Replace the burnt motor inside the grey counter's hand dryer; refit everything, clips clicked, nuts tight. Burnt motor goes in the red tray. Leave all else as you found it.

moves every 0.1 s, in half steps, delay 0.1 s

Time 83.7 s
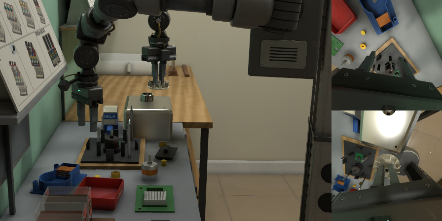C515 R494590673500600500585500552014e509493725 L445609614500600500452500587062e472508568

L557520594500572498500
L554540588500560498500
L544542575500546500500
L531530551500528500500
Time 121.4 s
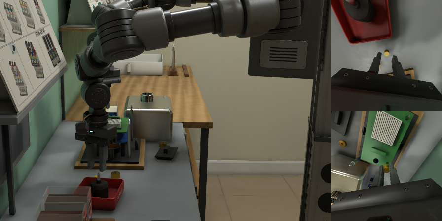C515 R448609655500600500420500440016e496515686 L452633583500600500412500548030e473532536

R500514500
hold
hold
R502510500
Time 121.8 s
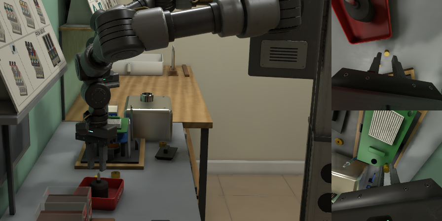C515 R448611655500600501420501440016e495516685 L452633583500600500412500548030e473532536

R502522500
R502528500
R500524500
R500522500
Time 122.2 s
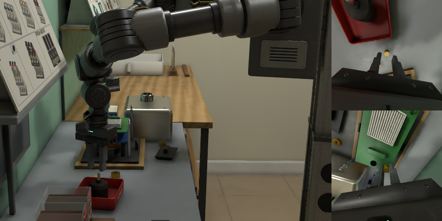C515 R448616655500600500420501440016e495520684 L452633583500600500412500548030e473532536

R500520500
hold
R500518500498498500500
hold
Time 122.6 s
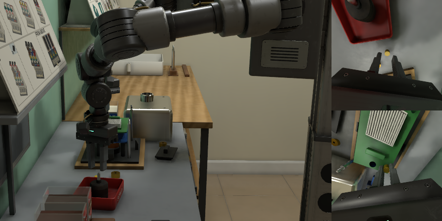C515 R448616655500600500420500440016e496520684 L453633583500600500412500548030e473532536

hold
R502506500
R502498500
R502496500
